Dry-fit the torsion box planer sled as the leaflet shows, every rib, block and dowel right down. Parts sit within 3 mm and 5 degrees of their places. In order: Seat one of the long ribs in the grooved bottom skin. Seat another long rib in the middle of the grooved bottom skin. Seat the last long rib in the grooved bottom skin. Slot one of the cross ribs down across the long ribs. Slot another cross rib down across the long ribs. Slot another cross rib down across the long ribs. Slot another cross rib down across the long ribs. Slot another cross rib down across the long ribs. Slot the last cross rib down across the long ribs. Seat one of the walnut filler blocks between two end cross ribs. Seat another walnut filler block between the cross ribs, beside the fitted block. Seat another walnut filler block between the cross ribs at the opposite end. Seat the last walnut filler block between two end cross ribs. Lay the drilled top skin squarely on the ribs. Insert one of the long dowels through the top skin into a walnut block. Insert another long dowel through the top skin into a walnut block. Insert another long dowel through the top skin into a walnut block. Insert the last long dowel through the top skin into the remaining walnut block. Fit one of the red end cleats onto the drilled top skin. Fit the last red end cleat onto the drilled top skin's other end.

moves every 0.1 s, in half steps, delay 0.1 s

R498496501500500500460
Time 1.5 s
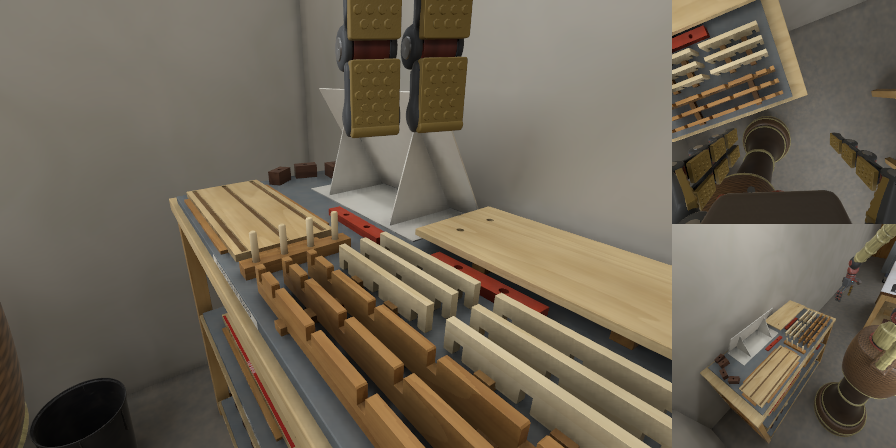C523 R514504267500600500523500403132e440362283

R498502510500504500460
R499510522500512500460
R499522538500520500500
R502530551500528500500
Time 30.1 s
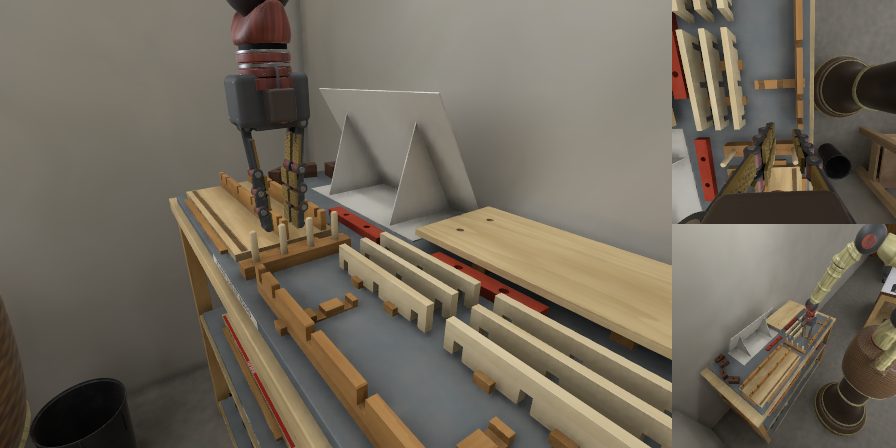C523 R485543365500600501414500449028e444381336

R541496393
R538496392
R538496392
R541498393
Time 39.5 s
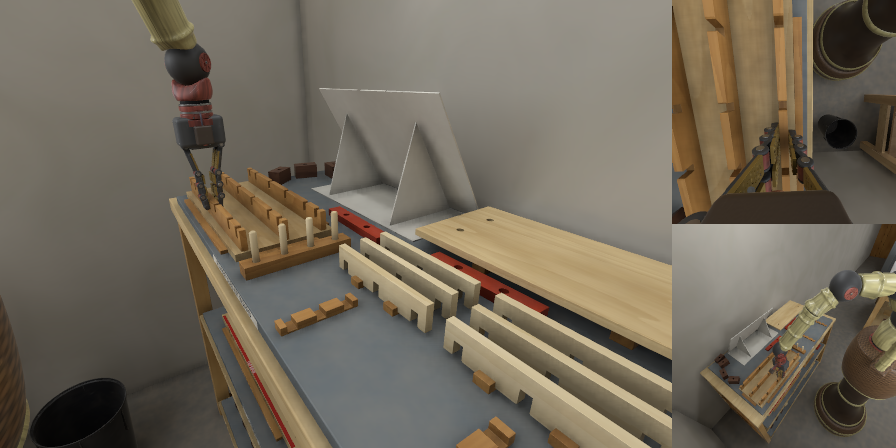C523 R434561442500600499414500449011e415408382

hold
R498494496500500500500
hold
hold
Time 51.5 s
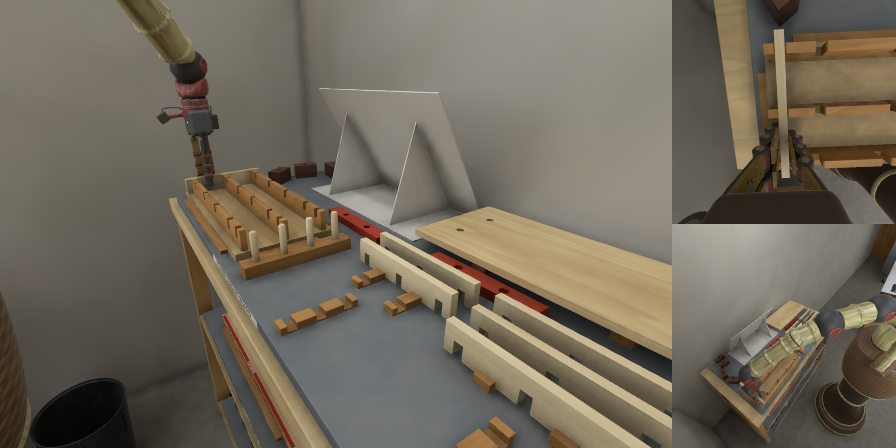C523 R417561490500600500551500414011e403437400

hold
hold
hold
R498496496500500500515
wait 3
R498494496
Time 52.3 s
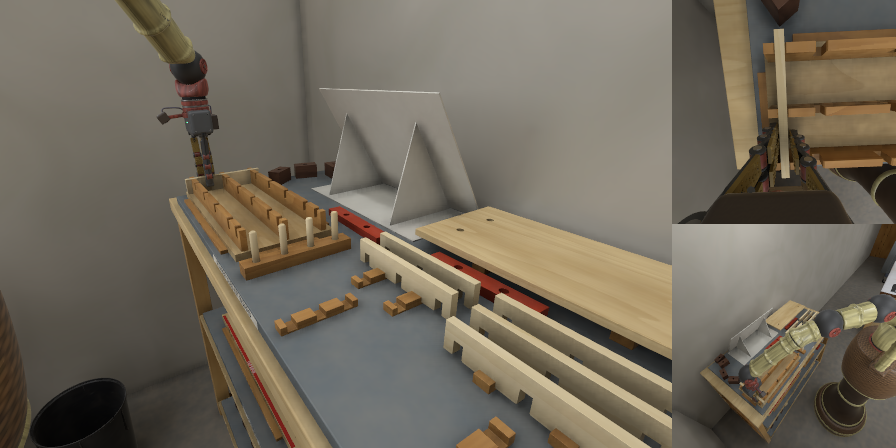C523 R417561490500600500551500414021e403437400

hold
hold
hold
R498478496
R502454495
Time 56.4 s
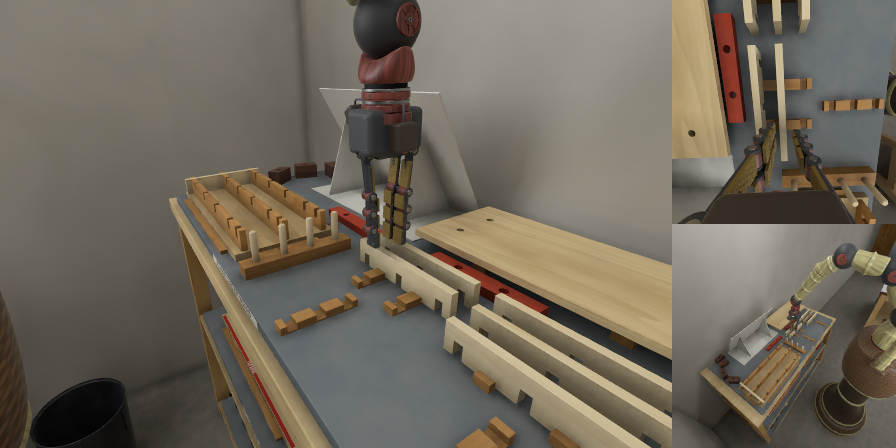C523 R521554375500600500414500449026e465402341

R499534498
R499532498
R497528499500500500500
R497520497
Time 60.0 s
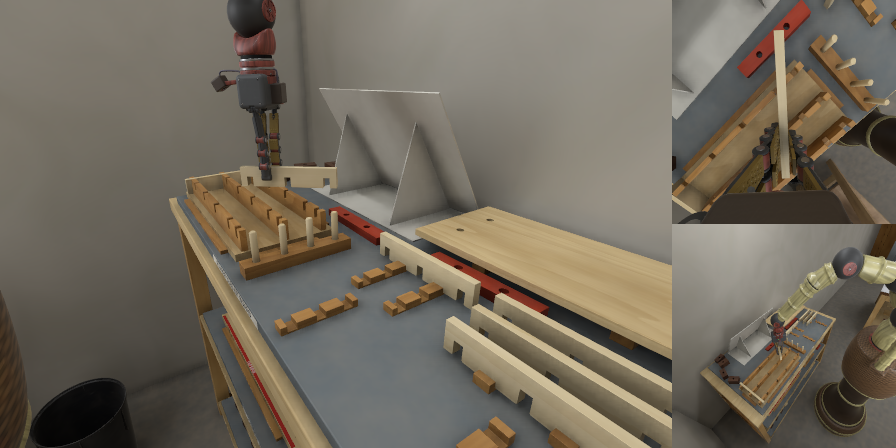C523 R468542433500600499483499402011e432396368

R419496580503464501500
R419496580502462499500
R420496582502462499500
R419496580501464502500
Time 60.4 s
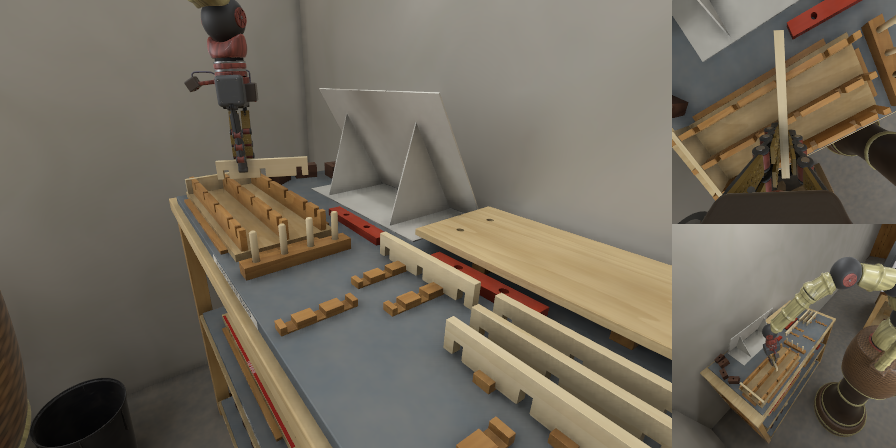C523 R451542450501600499510499401011e423400377

R419494580501464502500
R419496580503464501500
R420498578502464499500
R428504570502468499500
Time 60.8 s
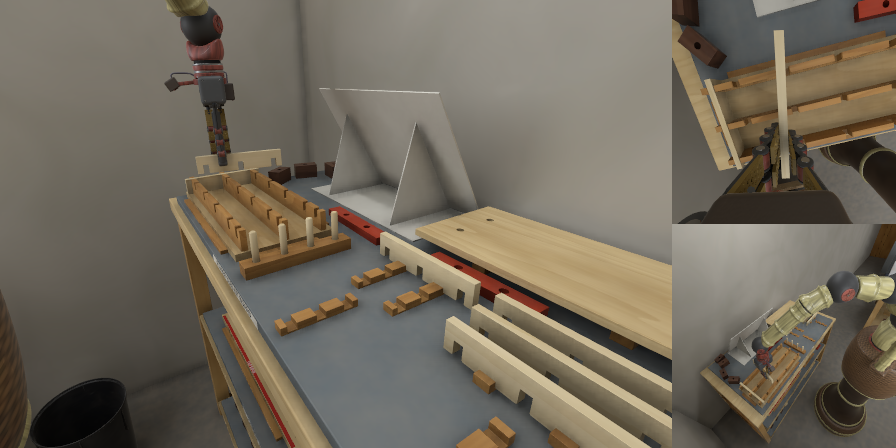C523 R434542468500600499536499407011e414407386

R440514558503474501500
R464526533503484501500
R487532510503492501500
R499520498
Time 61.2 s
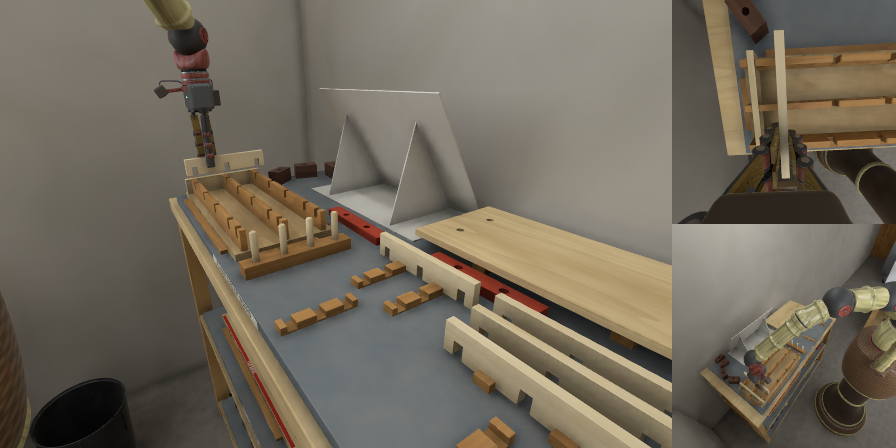C523 R424547479500600499551499414011e407417393

hold
hold
hold
R497502497
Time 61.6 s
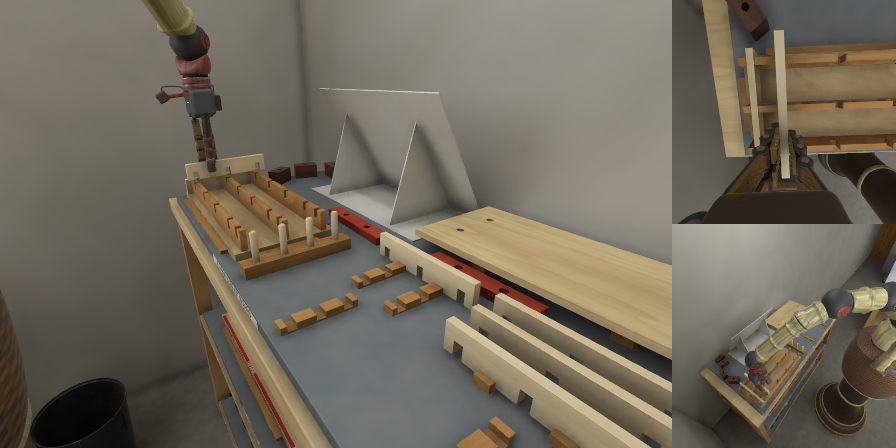C523 R424549479500600500551500414011e407418393

R497506499499502498500
R497510497
R497510497501500497500
R498518496
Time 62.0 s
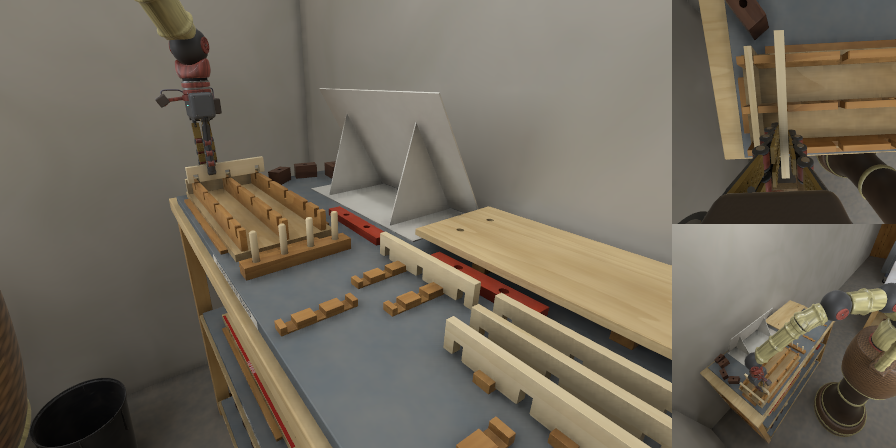C523 R424551479501600500550499414011e407420394

R498524496
R498528496
R498526496
R499524498
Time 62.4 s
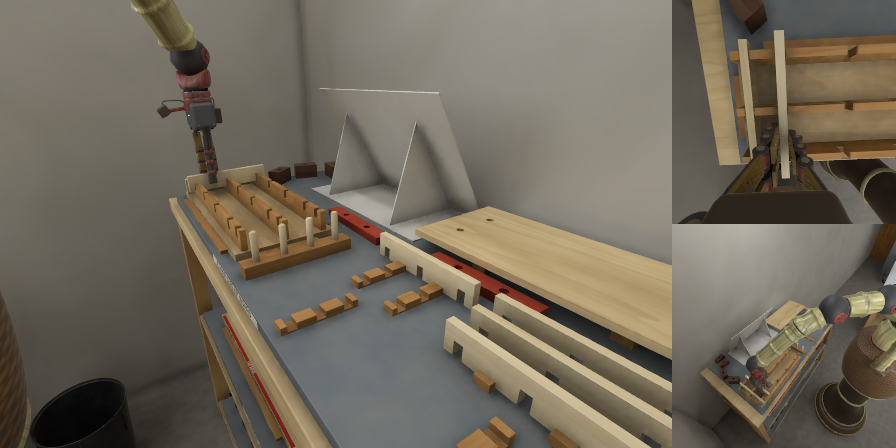C523 R424557479501600500551499414011e407424395

R498522496
R498512496
hold
hold
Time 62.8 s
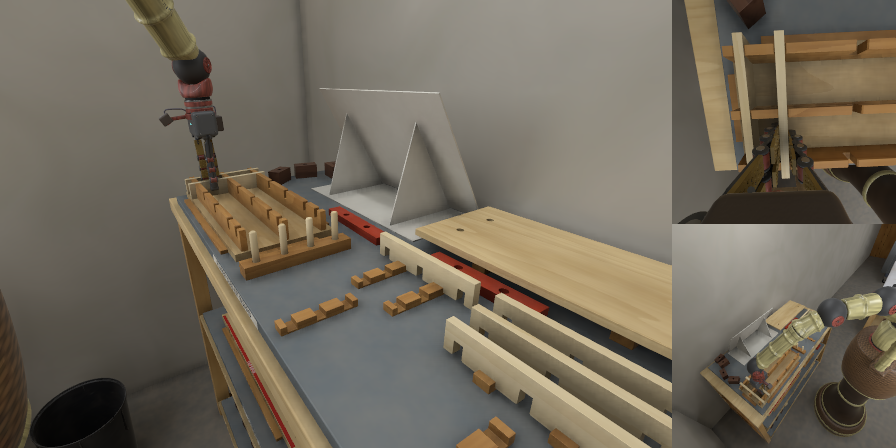C523 R424561479501600500551499414011e407427396

R498498496500500500515
hold
hold
hold
hold
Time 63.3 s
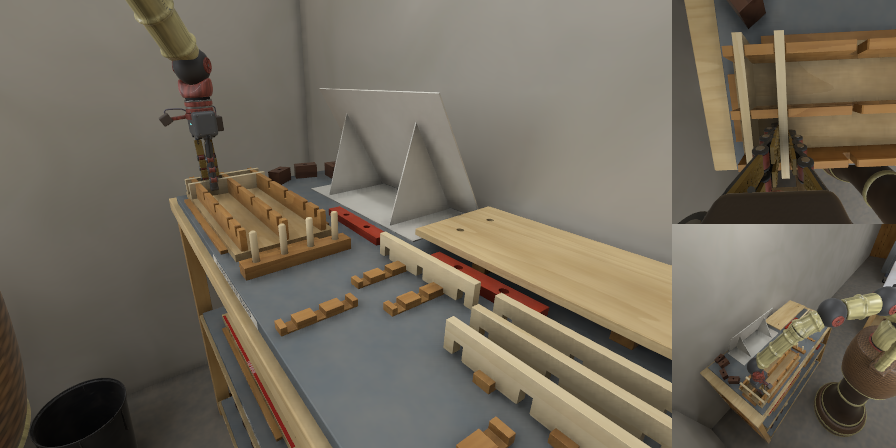C523 R424561479501600500551499414014e407428396

hold
hold
hold
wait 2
R499474498
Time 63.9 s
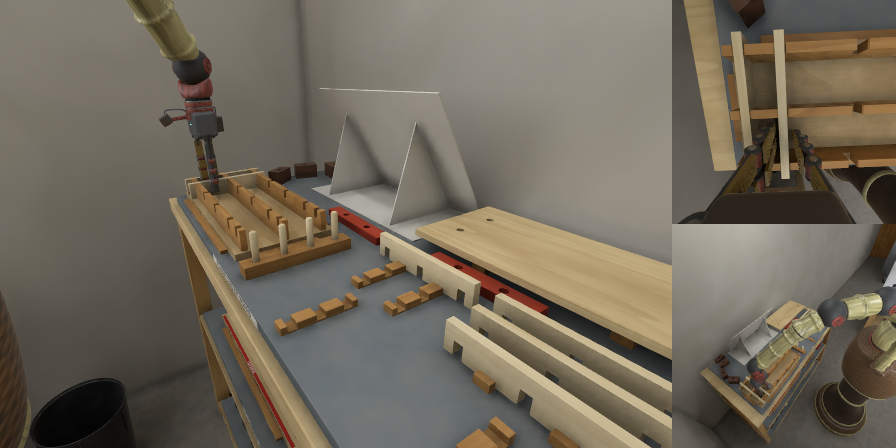C523 R424562479501600500551499414026e407428396

R500448496
R512420486502506499500
R528412468500514500500
R552430449500522500500
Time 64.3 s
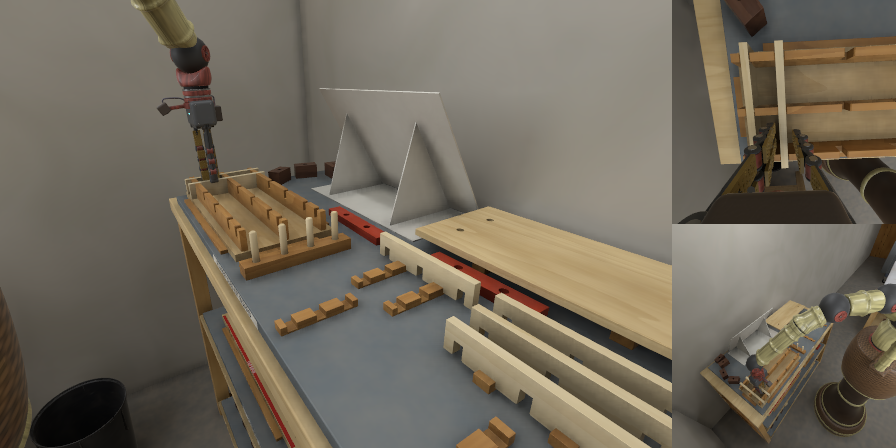C523 R424553478501600500549500413026e407420394

R573462432498530501500
R583486421498534501500
R584492422498536501500
R582496421498536501500
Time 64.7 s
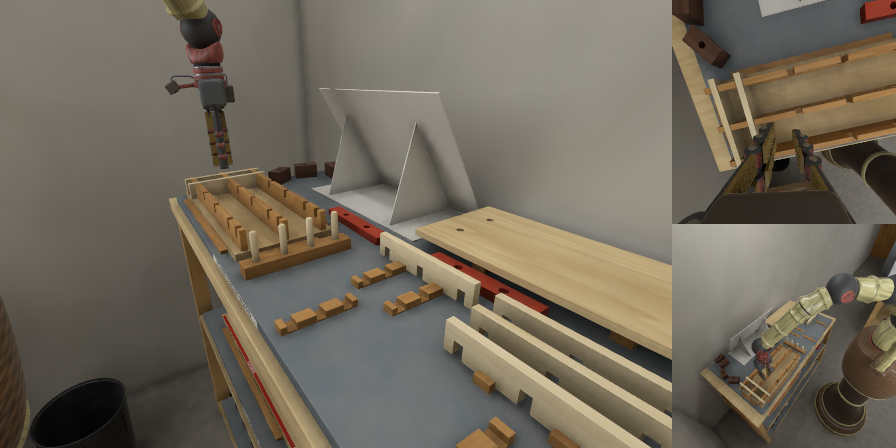C523 R438544465501600501531500405026e415408386

R581496420500536500500
R583496419499536498500
R583494419499536498500
R583496421497536499500
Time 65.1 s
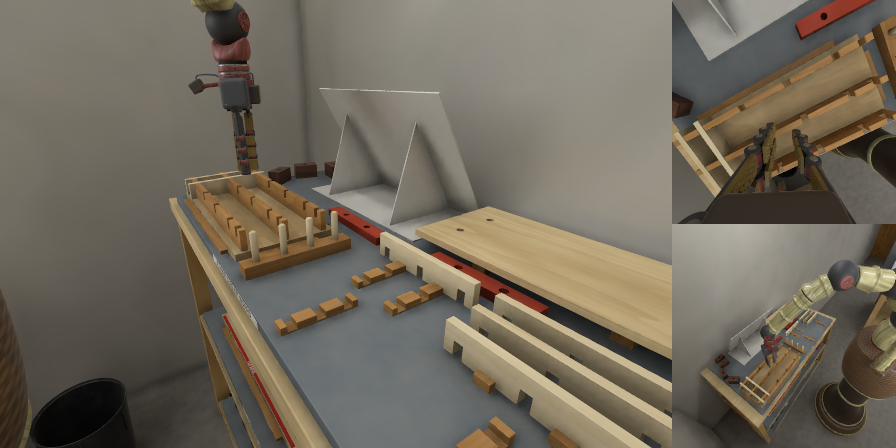C523 R456544449500600501505500400026e425402378

R583496421498534501500
R582496421500534500500
R582496421499536498500
R582494421499536498500
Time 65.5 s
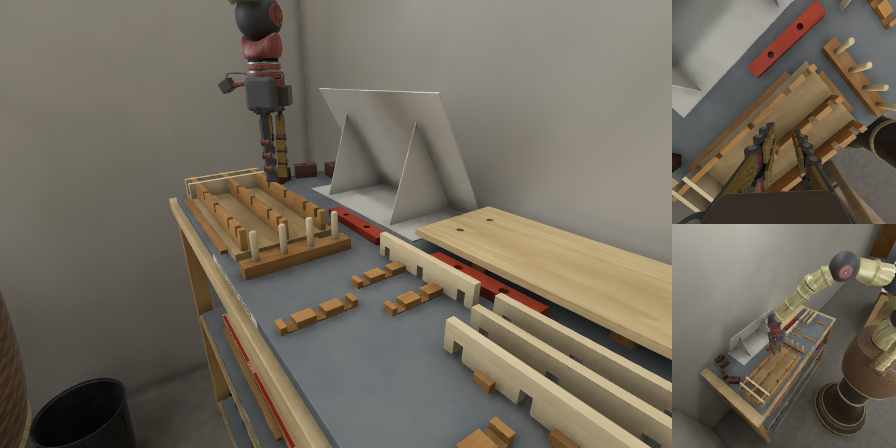C523 R474544433500600500480500402026e435399369

R583496421499536498500
R583496421499536498500
R582496421498536501500
R582496421500534500500
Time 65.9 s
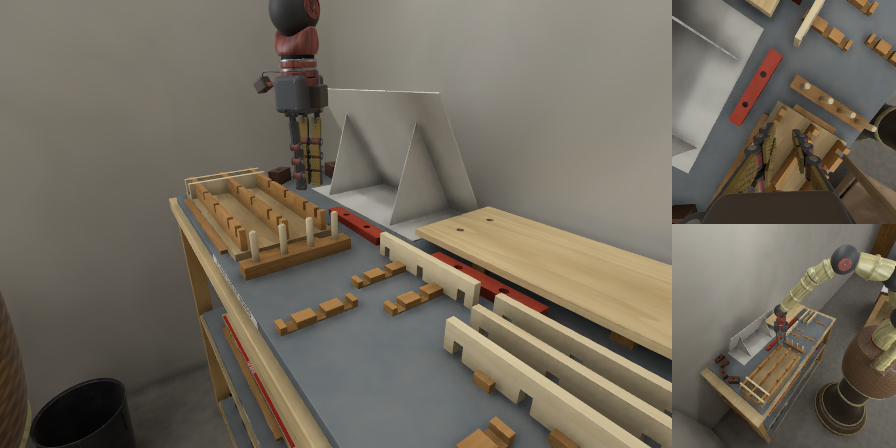C523 R492543416500600500454500411026e445397361

R583496421499534498500
R583496421499536498500
R582496421499536498500
R582498421499536498500
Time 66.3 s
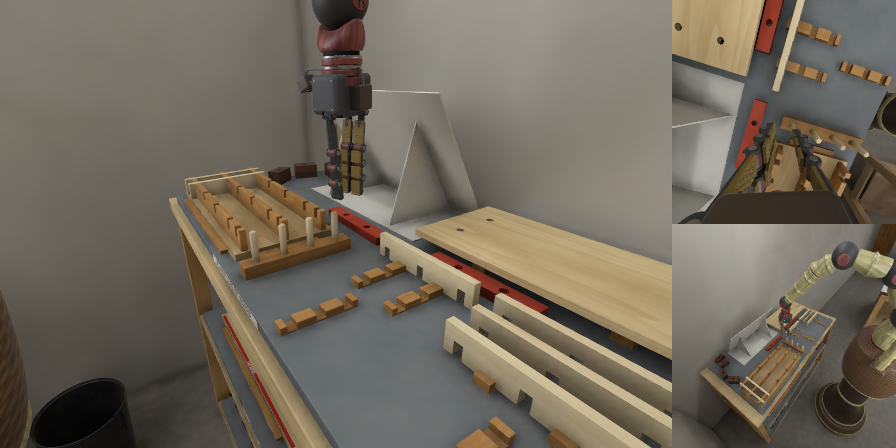C523 R509543400500600500433500426026e455397352

R581500424499534498500
R569518433500530500500
R553540447500522500500
R530548468499512498500
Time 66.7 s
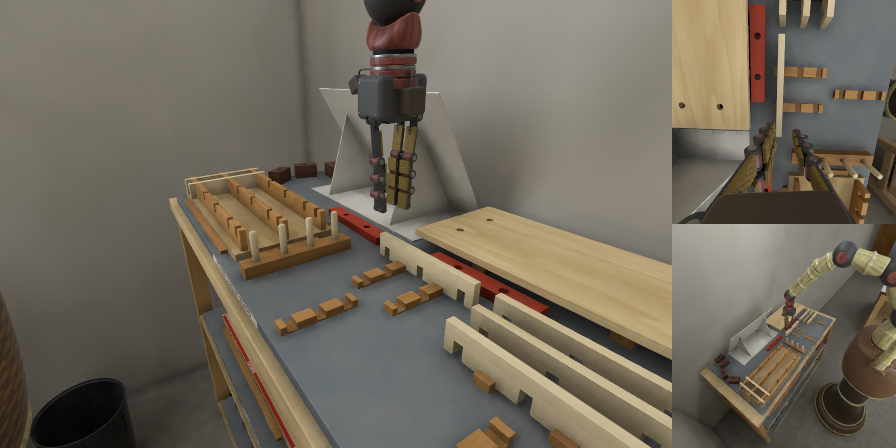C523 R526545385500600501417500444026e464401344

R510540489
R497520499499502498500
R496504500499500498500
R499494498
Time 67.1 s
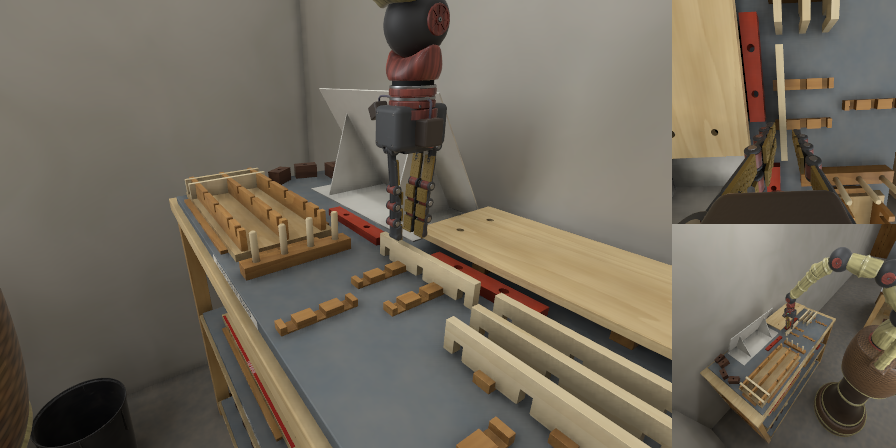C523 R530554381499600500414499449026e469407343

hold
hold
hold
hold
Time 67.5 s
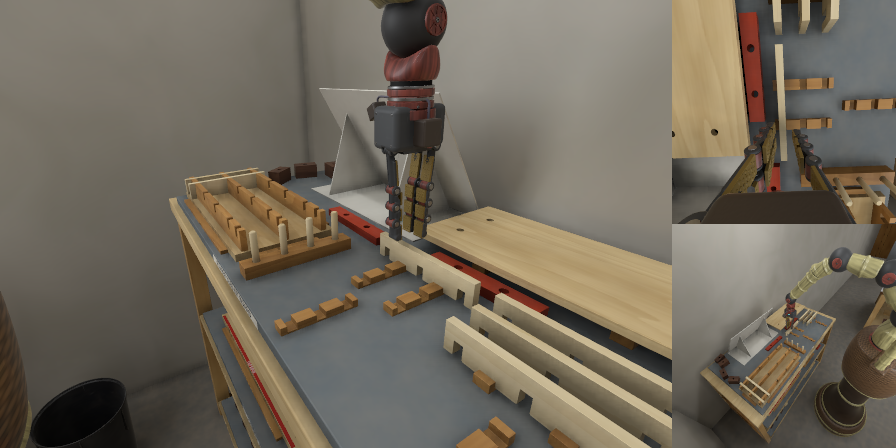C523 R530554381500600500414500449026e469407343

R498496501
hold
hold
hold
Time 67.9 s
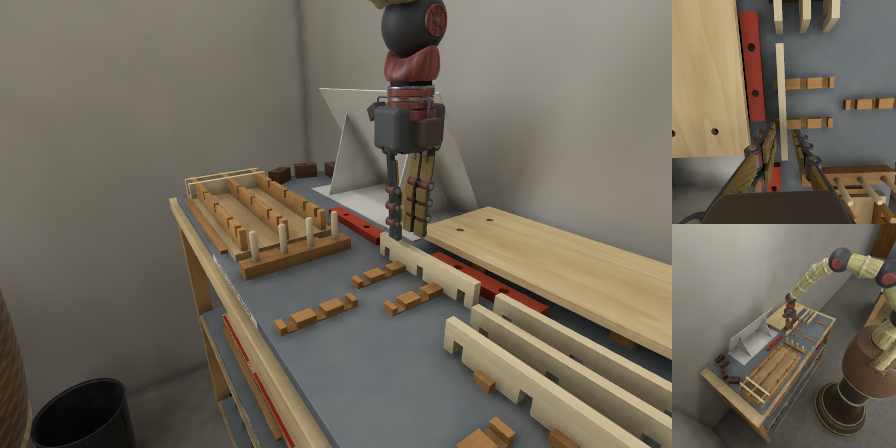C523 R530554381500600500414500449026e469407343

R498510496
R498524496
R498534496
R501534497
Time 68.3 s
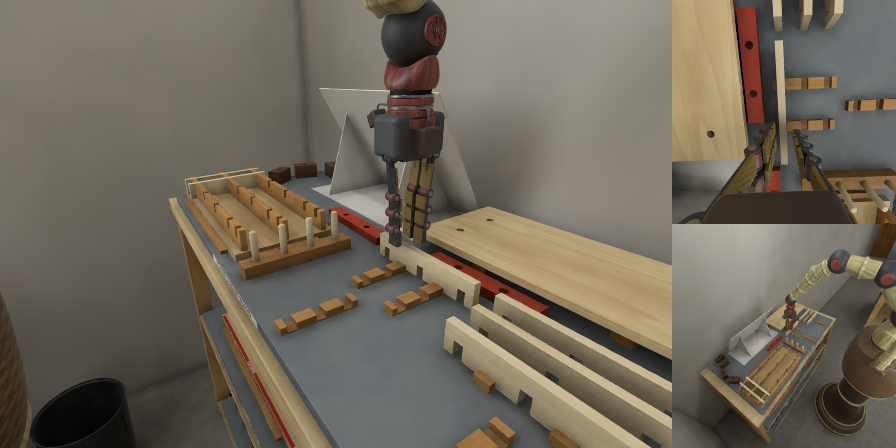C523 R530558381500600500414500449026e469410344

R498530496
R497522497
R499508498
hold
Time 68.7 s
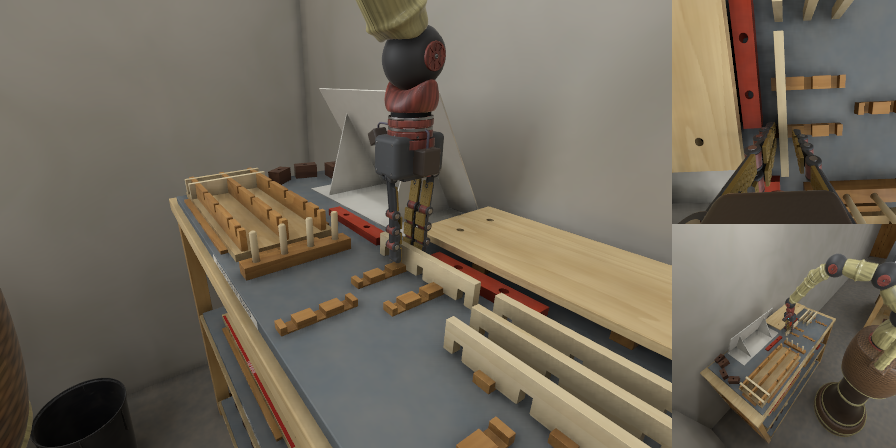C523 R531564381500600500414500449026e471415345

hold
R497496497500500500474
hold
hold
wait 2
